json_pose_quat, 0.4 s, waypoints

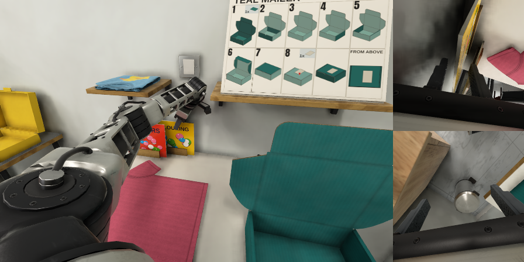R 312 -255 928, 0 0 -100, 0 100 0, 110. L 454 663 954, -10 50 -86, -81 -54 -22, 39. Base. Head 52 28. Camera 96 72 1281, 54 70 -47, 79 -61 0
{"right": {"position": [0.312, -0.255, 0.928], "rotation": [0.000, 0.000, 1.000, 0.000], "gripper": 0.110}, "left": {"position": [0.454, 0.663, 0.954], "rotation": [0.207, -0.863, 0.432, 0.164], "gripper": 0.039}, "base": [0.000, 0.000, 0.000], "head": [0.909, 0.488]}

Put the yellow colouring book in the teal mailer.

{"left": {"position": [0.452, 0.661, 0.954], "rotation": [0.205, -0.863, 0.432, 0.163], "gripper": 0.030}, "head": [0.908, 0.489]}
